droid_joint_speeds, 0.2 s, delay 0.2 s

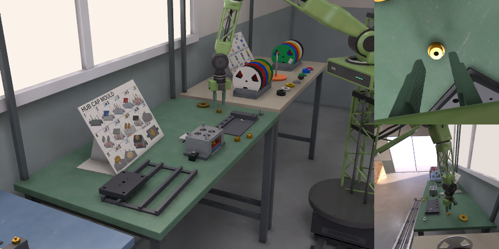R joints 18 56 112 -1 12 74, 760 -227 45, 0 0 -100, -100 3 0, 37. Torso joints 816. Base. Camera 1559 1771 788, -27 -89 -37, -95 30 -2

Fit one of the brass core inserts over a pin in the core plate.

[0.00, 0.10, -0.03, 0.00, -0.07, 0.00, 0.64, 0.001, 0.000, 0.000, 0.00]
